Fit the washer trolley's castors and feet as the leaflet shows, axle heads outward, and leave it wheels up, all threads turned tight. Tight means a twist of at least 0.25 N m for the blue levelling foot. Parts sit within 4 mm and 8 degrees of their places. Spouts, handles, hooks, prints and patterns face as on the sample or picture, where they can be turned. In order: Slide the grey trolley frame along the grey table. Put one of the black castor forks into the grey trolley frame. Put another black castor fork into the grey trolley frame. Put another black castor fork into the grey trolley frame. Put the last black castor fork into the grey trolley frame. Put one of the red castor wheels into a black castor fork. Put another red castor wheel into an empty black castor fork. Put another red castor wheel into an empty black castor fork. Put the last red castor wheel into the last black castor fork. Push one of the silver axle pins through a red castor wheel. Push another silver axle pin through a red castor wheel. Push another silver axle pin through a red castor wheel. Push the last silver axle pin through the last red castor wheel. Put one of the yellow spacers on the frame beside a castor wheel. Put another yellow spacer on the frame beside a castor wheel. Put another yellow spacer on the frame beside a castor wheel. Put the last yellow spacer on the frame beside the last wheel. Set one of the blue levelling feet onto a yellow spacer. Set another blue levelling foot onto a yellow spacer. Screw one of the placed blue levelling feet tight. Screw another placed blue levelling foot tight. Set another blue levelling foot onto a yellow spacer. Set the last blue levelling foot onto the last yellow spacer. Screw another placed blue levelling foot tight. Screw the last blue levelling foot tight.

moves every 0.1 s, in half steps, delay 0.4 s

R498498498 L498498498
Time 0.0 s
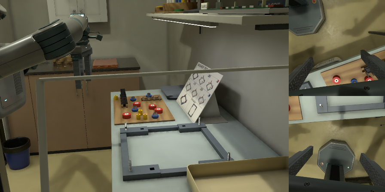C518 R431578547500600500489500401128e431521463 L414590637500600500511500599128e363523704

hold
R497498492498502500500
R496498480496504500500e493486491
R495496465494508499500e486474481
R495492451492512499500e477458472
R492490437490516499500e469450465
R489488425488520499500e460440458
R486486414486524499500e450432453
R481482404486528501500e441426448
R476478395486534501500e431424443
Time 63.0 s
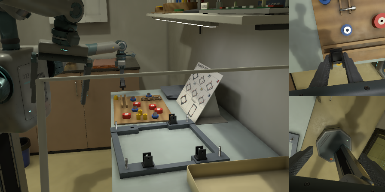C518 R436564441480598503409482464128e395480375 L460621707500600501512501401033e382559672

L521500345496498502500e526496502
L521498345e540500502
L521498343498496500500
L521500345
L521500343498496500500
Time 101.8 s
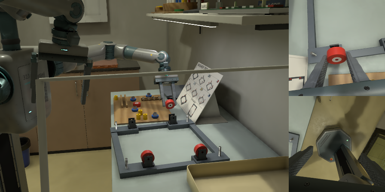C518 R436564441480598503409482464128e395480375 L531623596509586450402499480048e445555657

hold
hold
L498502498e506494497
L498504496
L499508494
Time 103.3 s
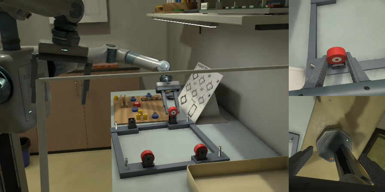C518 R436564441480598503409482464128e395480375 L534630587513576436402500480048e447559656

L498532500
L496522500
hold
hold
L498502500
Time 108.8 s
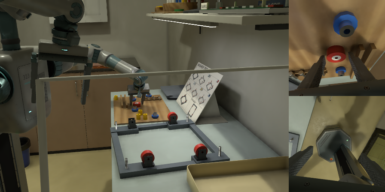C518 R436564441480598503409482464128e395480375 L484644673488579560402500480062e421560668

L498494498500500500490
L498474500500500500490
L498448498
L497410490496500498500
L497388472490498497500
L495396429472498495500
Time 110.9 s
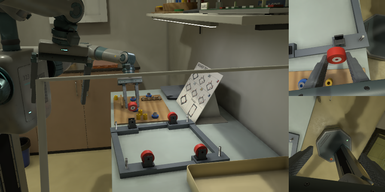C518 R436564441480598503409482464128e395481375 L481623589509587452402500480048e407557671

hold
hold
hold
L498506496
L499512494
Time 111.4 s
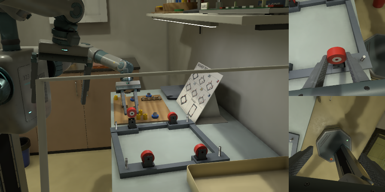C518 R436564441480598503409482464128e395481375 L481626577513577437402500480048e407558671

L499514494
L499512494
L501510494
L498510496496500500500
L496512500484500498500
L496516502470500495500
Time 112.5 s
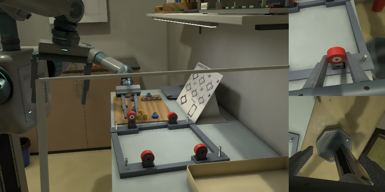C518 R436564441480598503409482463128e395481375 L481631576513571431402499481048e407558671

hold
hold
hold
hold
hold
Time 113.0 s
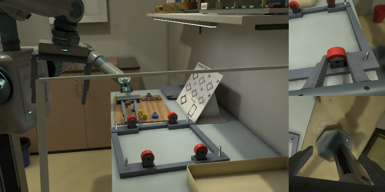C518 R436564440480598504409482464128e395481375 L481638577516561423402500480048e407559671

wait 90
L498500500500500502514
hold
hold
hold
L496492498
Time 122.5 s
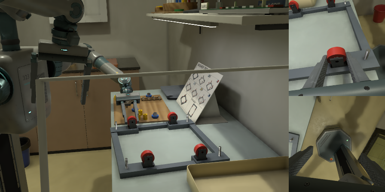C518 R436564440480598503409482464128e395481375 L481638577516561423402500480048e407559671

L498476498
L498452500
L499420508502500500500
Re502498500 L502402526506500501500e457496506
L506412565516502503500e459498504
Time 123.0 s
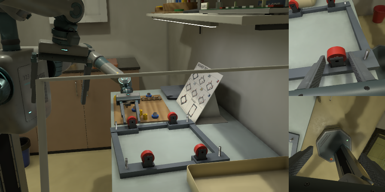C518 R436564441480598503409482464128e395481375 L481638577515561422402499480062e407559671

L512438604524504504500e470500503
L517470636531506507500e482498502
L520492651533506509463
L520502655535506509500
L519506657535504509500
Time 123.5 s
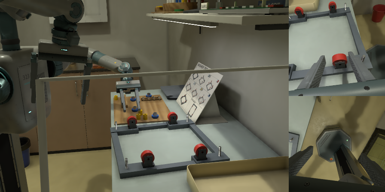C518 R436564440480598504409482464128e395480375 L481623581515564425402499480062e400558672

L519506657535504509500
L519504657535506509500
L519504657537506510500
L517504658537506510500
L519504659537504510500
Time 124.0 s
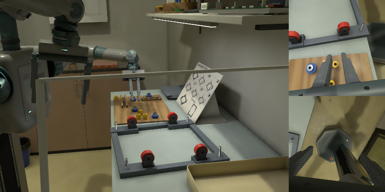C518 R436564441480598503409482464128e396480375 L486620616507582443401497484025e398557672

L519504659537504510500
L519504657537506510500
L519504659537506510500
L519510657537506510500
L518522650535506509500
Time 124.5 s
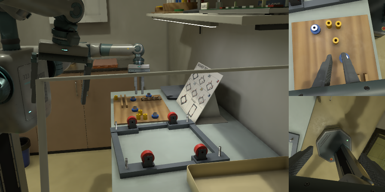C518 R436564441480598503409482464128e395480375 L490620647500593464401494486025e405556671

L513548622529506507500
L510570589524504504500
L503574549
L502560522
L499534506
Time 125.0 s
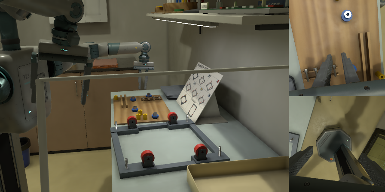C518 R436564441480598503409483464128e395480375 L494623684491599490401490487025e416556669

hold
L498502500
hold
hold
L498518498
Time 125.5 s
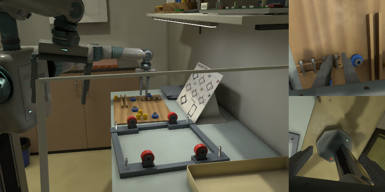C518 R436564441480598503409482464128e395480375 L495635693489599498401489488025e422558667

L498538498
L498552498
L498546498
L498530498
L498512498500500500474
hold
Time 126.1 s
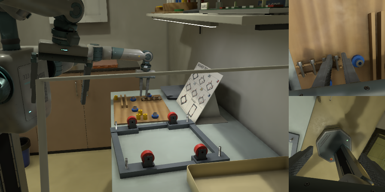C518 R436564441480598503409482464128e395480375 L495639693490599498401489488025e422559667

hold
L498496498
L498492498
L498474498
L498450496
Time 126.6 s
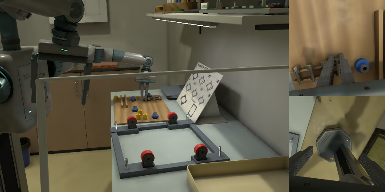C518 R436564441480598503409482464128e395480375 L495646693489599498401489488014e424560667

L502416484
L507392465
L517390431502500498500
L526406398500500496500
L533440368500498496500
L538468355500498496500
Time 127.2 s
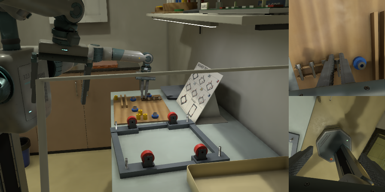C518 R436564441480598503409482464128e395480375 L495639692490599498401489488014e422559667

L539488347500498496500
L541496345498498496500
L539498343498498496500e554502481
L539500343498498496500e562500478
L539498343499500494500
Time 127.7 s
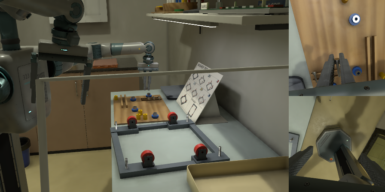C518 R436564440480598503409482464128e395480375 L501621671492600500401492487014e422557668

L539498345
L539496345498498496500
L539498345500498496500
L539498345501498494500
L539498345501498494500
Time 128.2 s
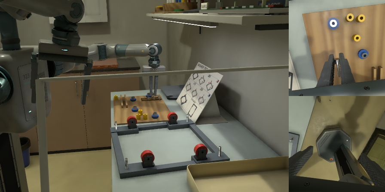C518 R436564441480598503409482464128e395480375 L511621638496600500401496486014e433557663

L541496345499498494500e593500430
L541496345499498494500e594502420
L541496347e592500414
L539496347501498494500
L539500347
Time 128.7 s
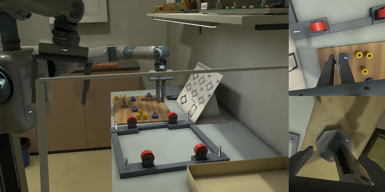C518 R436564441480598503409482464128e395480375 L519621608498600501401499485014e452559653

L539498345501498494500
L539498345501500494500
L539496347501500492500
L539496347
L539496347499498494500
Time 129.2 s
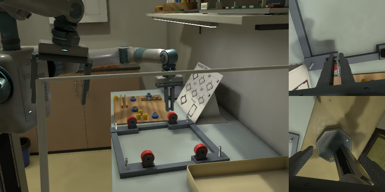C518 R436564440480598503409482464128e395480375 L529621575502600501401502483014e472559634

L539498347499498494500
L541498347501498492500
L541498347501498492500
L539498347
L540496349501498494500
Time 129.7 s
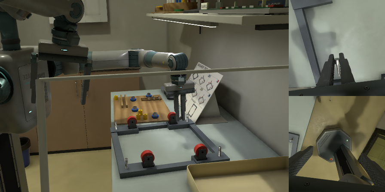C518 R436564440480598503409482464128e395480375 L539621538506600502402506483014e488560607

L540498349501498494500
L540500349499498492500
L538512357499500492500
L531542388499500492500
L519574425
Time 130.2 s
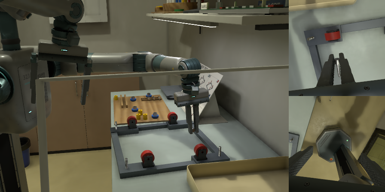C518 R436564440480598503409482463128e395480375 L549621504509600503402509481014e497559574

L511584467
L505570490
L502540504
L498516504
hold
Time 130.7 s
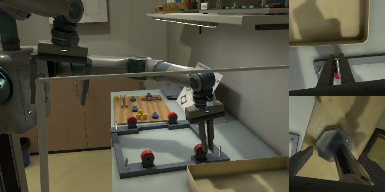C518 R436564440480598504409483463128e395480375 L556628476512599503403513480014e494561540

hold
hold
hold
hold
hold
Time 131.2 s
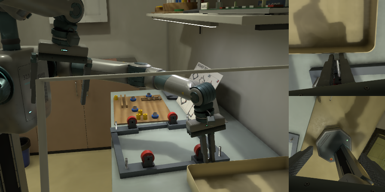C518 R436564440480598504409482463128e395480375 L557637475513599503403514480014e493566538

L497496508
hold
hold
L498498504
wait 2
L497498510500498500500
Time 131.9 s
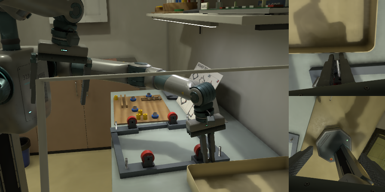C518 R436564440480598504409483463128e395480375 L557637475513599503403514480014e493566539

L494498520
L494498524
L494498524
L494498522
L493498527
L491498535
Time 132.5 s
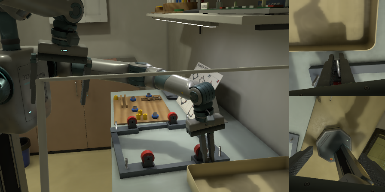C518 R436564440480598504409483463128e395480375 L557637477513599503403514479014e493566540

L490500541
L490500545
L490500543
L490500541
L490500537
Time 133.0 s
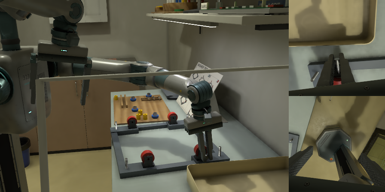C518 R436564440480598504409483464128e395480375 L556637480514599502403514480014e495566547

L493500529
hold
hold
hold
L497498508
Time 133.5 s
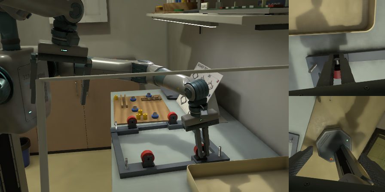C518 R436564440480598504409483463128e395480375 L555637487514599502403514480014e496567556

L498498504502498500512
hold
hold
L500498500
L500494498
L498476498
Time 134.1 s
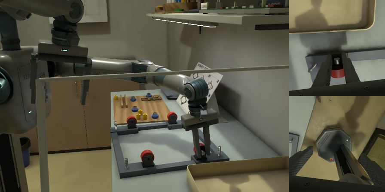C518 R436564440480598504409483463128e395480375 L554637488514599502403514479026e496567557

L498452502
L494422518
L488408541
L480426582500502502500
L471458618
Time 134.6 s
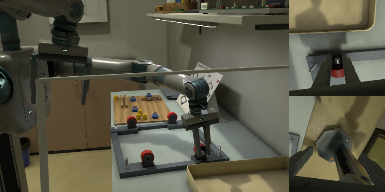C518 R436564440480598504409483463128e395480375 L555635488514599503403514479026e496566555

L466486645500502504500
L463496653500502504500
L461500655499502506500
L461500653
L461500653
